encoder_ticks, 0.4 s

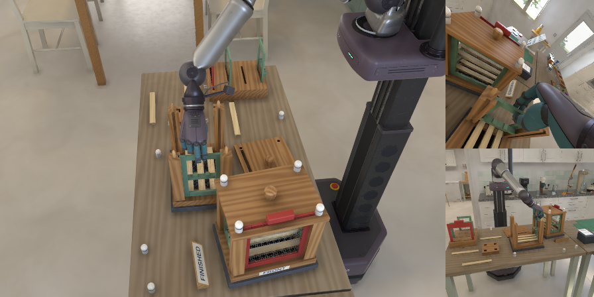R joints 5 79 37 62 7 38 -89, 623 266 1052, 0 6 -100, 6 100 6, 6, tips 14 36 125, 23 56 126, 6 57 125, -10 43 56, -22 42 51. Torso joints 978. Base. Camera 643 1077 1915, -7 -69 -72, -99 10 0
2100,2943,2465,2748,2127,2481,1032,6,14,36,125,23,56,126,6,57,125,-10,43,56,-22,42,51,978,0,0,2048

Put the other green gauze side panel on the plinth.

2131,2864,2471,2821,2137,2475,1061,22,15,28,125,23,66,126,7,65,125,-10,41,60,-21,40,56,978,0,0,2048
